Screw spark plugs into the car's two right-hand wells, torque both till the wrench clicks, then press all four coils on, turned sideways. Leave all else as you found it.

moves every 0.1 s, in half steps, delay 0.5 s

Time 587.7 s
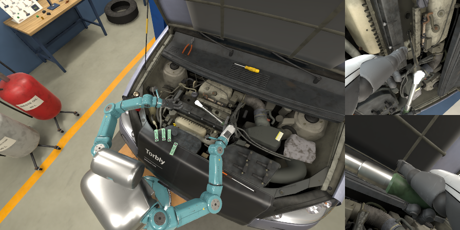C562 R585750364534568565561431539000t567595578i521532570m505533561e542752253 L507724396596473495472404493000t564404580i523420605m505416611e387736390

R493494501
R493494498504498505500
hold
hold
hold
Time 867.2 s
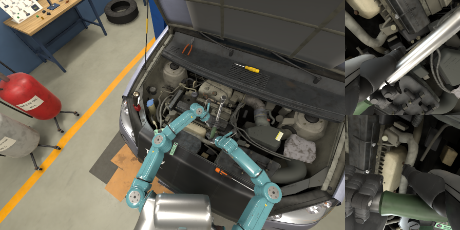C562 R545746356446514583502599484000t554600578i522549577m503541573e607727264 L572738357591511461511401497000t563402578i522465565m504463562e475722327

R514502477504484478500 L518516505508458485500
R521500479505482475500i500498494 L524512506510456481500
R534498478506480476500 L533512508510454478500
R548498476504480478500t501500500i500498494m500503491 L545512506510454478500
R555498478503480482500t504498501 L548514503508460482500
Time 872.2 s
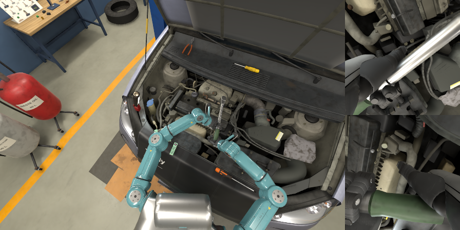C562 R549751351440516578511599489000t565596579i522559593m505559598e613727259 L577740356597507477506400493000t564403578i522465566m505463561e469726330

Rt498500501
hold
hold
hold
hold
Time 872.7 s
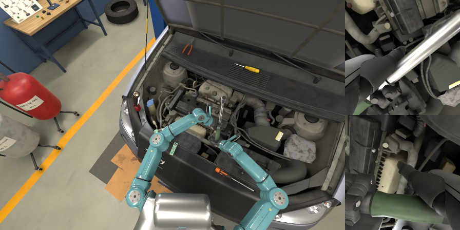C562 R550749351440512579506599489000t565596579i523569600m505572605e614728258 L578739356596508475507400495000t563402578i522465566m505463562e471725329

hold
Rt499500500
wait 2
Rt499501500
Rt499501499
hold
R474504504495502491500t500501500 L479498503502498499500
R482506500494498490500t499501500 L487496503500492497500
R485506498494498490500t499500500 L490496504499488496500
R486506496494498490500 L493496504499486493500
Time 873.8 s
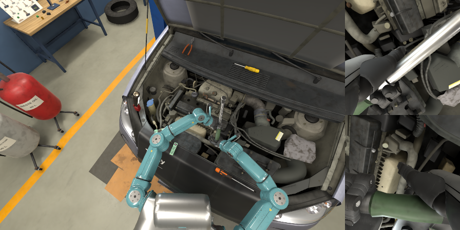C562 R550749351440512579506599489000t564595580i523569600m505572605e614728258 L578739356597508475507400495000t563402578i522465566m505463562e471725329

R486506496495498488500 L494496505499486493500
R486506496495500488500t499501501 L495496507499486493500
R483506499495502491500t498501501 L491496505
Rt499501501 L487498503500496497500
L486498505
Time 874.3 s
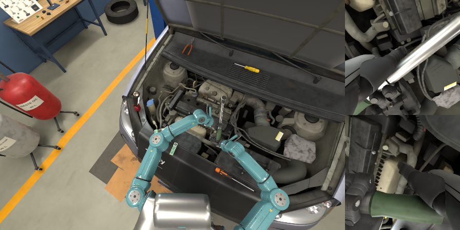C562 R552749351438514577508599489000t564596579i523569600m505572605e615728257 L579739357598506482505400496000t563403578i522465566m505463561e471725329

hold
Rt499500500
Rt498501500
Rt499500500
hold
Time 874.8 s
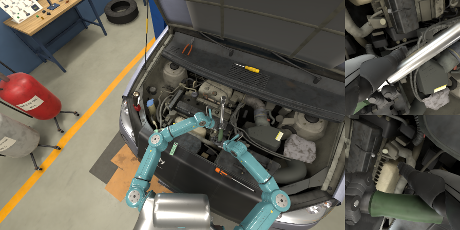C562 R554749350436516575511599488000t564596580i523569600m505572605e615728256 L582738358600502491502400496000t565404579i522465565m505463559e470726329

R479506500496502493500i500505503m500506504 L489498502500498497500
R493506495498492491500t499500500 L501498504502488496500
R512506489498480489500 L515500505503478495500
R526506488499474487500 L525500505503472495500
R533504489501472486500i500501500 L528500505503470492500
R540506491501472486500 L534498505505468490500
R546506492501470489500 L538498504505470490500
R553504494502472490500 L541496504506472492500
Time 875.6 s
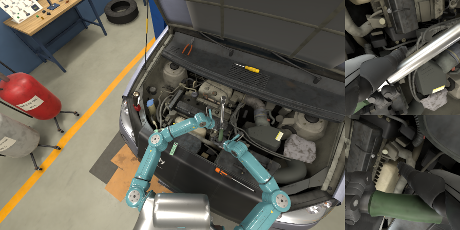C562 R555749349434517573513599489000t564596580i523573602m505577608e616728255 L583738358600501495501400496000t565404579i522465565m505463558e470726329

R554502498502476490500 L541496504508474493500
R554502501503476492500t501500500 L543494507508472493500
R558502502503474492500 L546494510505470493500
R559502504502474493500 L545494511503472495500
R549502505499476493500 L539494511503476495500
